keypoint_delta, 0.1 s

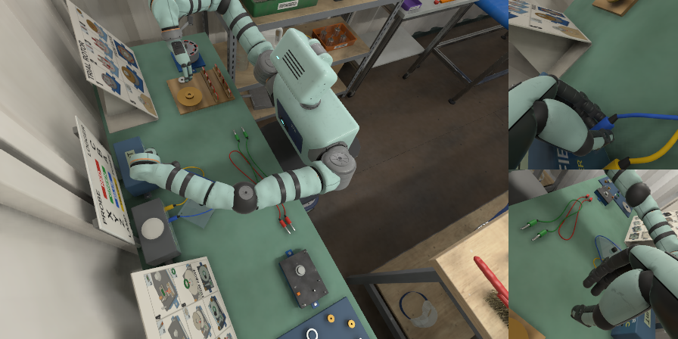R -173 656 680, -1 100 0, 43 0 -90, 23, tips 13 22 104, 18 57 105, 3 57 105. L -262 814 397, 5 100 2, 45 -1 -89, 10, tips 15 -27 104, 18 -50 106, 4 -51 105. Base. Camera 859, 9 90 43, 99 -10 0

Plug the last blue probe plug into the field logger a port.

R499500499499500505503500497t501500500i500500500m500500500 L501501500502500495498500503t500501500i499500500m500499500
